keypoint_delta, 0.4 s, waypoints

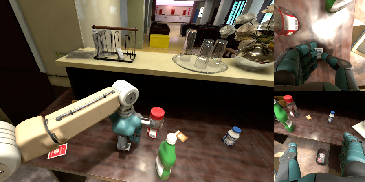R 373 367 19, 2 66 75, 100 -6 3, 156, tips 0 -96 181, 43 93 184, 14 93 184, -14 93 184, -43 93 184. L -29 501 338, 2 100 1, -27 1 -96, 14, tips 0 21 180, 43 -19 183, 14 -19 183, -14 -19 183, -43 -19 183. Camera 1317, 2 56 83, 100 -3 0

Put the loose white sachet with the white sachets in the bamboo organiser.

R500500500500501500500500500 L501507501491499472505500524t500514500i500487500m500487500r500487500l500487500
